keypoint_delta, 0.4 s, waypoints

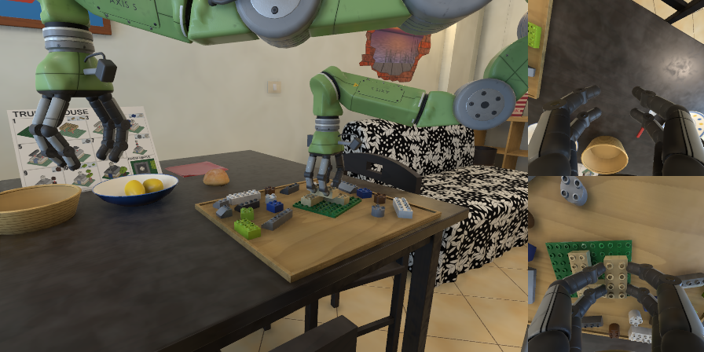R 155 233 749, 0 100 0, -66 0 -76, 24, tips 19 -20 145, 18 21 145, -18 20 145, -18 -20 145. L -274 88 462, 0 100 0, -55 0 -84, 44, tips 18 30 147, 18 -30 146, -18 -30 146, -18 30 146. Base. Camera 303, 0 26 97, 100 1 0

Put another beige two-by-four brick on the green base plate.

R500505500490499488509499511t500531483i500455471m500456473r500544472 L500500500498500496503500503i500500501m500500501r500500501 B500500500
